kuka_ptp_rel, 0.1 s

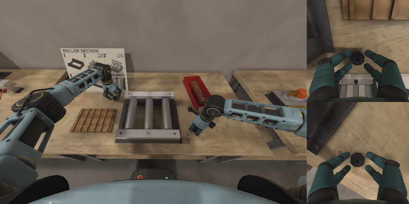R joints 81 68 -106 126 -108 73 -74, 361 -245 32, 0 0 -100, 70 -71 0, 35, tips 18 -25 131, 19 26 131, -19 26 130, -19 -26 130. L joints 72 32 -80 54 -102 82 111, 595 274 33, -1 1 -100, 2 100 0, 29, tips 19 23 130, 19 -22 130, -19 -22 130, -19 23 130. Torso joints 713. Base. Head 0 53. Camera 129 0 585, 60 0 -80, 0 -100 0

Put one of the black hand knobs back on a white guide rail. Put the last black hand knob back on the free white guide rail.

R: PTP_REL {A1 -0.21, A2 -0.10, A3 -0.08, A4 -0.18, A5 -0.19, A6 -0.20, A7 0.00}
R: GRIP(13.2)
R: SET_thumb({thumb_x 0.0, thumb_y 1.8, thumb_z -0.7})
R: SET_middle({middle_x 0.0, middle_y -1.4, middle_z 0.2})
L: PTP_REL {A1 -0.12, A2 -0.14, A3 -0.03, A4 -0.24, A5 -0.02, A6 -0.16, A7 -0.09}
L: GRIP(10.1)
L: SET_thumb({thumb_x 0.0, thumb_y -1.7, thumb_z 0.5})
L: SET_index({index_x 0.0, index_y 2.1, index_z 0.5})
L: SET_middle({middle_x 0.0, middle_y 2.0, middle_z 0.5})
L: SET_ring({ring_x 0.0, ring_y -2.2, ring_z 0.5})
